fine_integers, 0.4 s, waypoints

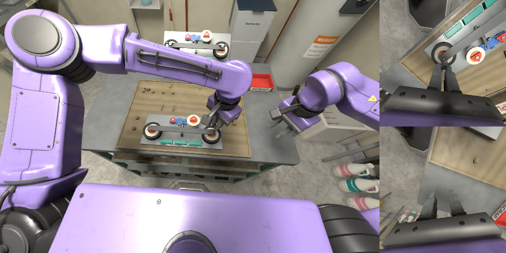R 357 -286 122, 0 0 -100, 87 50 0, 31. L 370 -79 117, 0 0 -100, 74 67 0, 12. Base. Head 4 61. Camera 115 4 546, 48 3 -88, 7 -100 0
35712,-28596,12175,15760,27174,-2,3140,36984,-7936,11730,12741,28663,-3,1220,0,0,0,709,10658

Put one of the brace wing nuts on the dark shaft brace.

35701,-28558,12206,15755,27173,1,3140,36622,-7665,11249,12746,28664,-37,0,1,0,-1,711,10652
